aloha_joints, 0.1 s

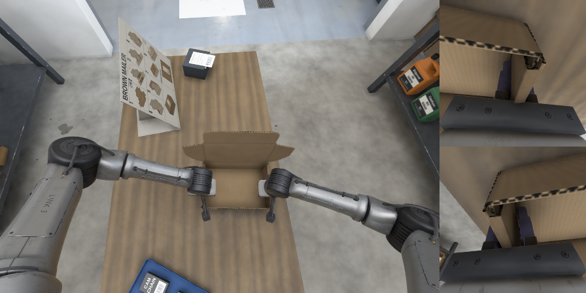R joints 39 41 -86 106 44 -73 68, 356 -174 831, 0 0 -100, -5 100 0, 20. L joints 60 23 -114 102 52 -65 96, 346 75 830, 0 2 -100, -5 100 2, 9. Torso joints 495. Base. Head 3 68. Camera 217 3 1619, 38 2 -93, 6 -100 0
[1.043, 0.410, -1.998, 1.774, 0.899, -1.136, 1.684, 0.09, 0.685, 0.714, -1.502, 1.847, 0.767, -1.276, 1.182, 0.22, 0.495, 0.000, 0.000, 0.000, 0.058, 1.183]

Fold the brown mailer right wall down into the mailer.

[1.047, 0.403, -1.998, 1.777, 0.899, -1.155, 1.695, 0.05, 0.689, 0.722, -1.499, 1.866, 0.770, -1.290, 1.188, 0.22, 0.494, 0.000, 0.000, 0.000, 0.058, 1.183]
